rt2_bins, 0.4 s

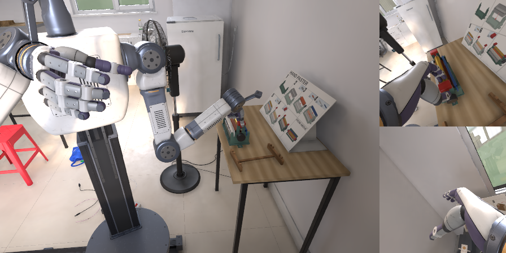R 473 84 581, 42 88 -22, 91 -38 19, 96, tips 15 -12 123, 21 106 124, 4 106 125, -13 107 122, -28 104 102. L 55 635 131, 6 32 -95, 94 -33 -5, 34, tips 16 -22 124, 23 -71 125, 6 -70 125, -10 -42 60, -22 -40 55. Camera 798 62 685, -78 32 -53, 40 92 -3

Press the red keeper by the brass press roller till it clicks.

0 128 128 128 128 128 128 0 128 128 128 128 128 128 128 128 128 128 128 128 128 128 128 129 125 153 129 127 128 169 128 128 128 129 128 128 128 128 128 128 129 131 128 128 130
